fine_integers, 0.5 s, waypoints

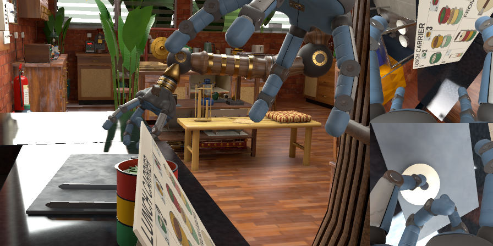R 607 -69 91, 45 33 -83, 59 -81 0, 49, tips 0 -27 179, 109 0 179, 0 41 182, 26 0 113. L 413 703 355, 54 29 -79, -27 -83 -49, 195, tips 0 110 179, 110 0 179, 0 -110 179, -110 0 179. Camera 509 1239 404, -3 -98 -19, -100 3 2
60719,-6850,9148,-27059,-8831,-8272,4873,0,-2722,17901,10942,1,17898,-30,4111,18181,2561,1,11291,41322,70262,35483,-25737,5571,-6812,19540,0,10974,17884,10979,3,17881,0,-10972,17885,-10983,4,17879

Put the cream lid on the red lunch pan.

60762,-6861,4920,-27058,-8831,-8273,3479,0,-2716,17905,10936,1,17900,-30,2711,17881,2555,2,11283,41331,70262,35483,-25730,5574,-6806,19540,0,10974,17884,10979,3,17881,0,-10972,17884,-10985,4,17878
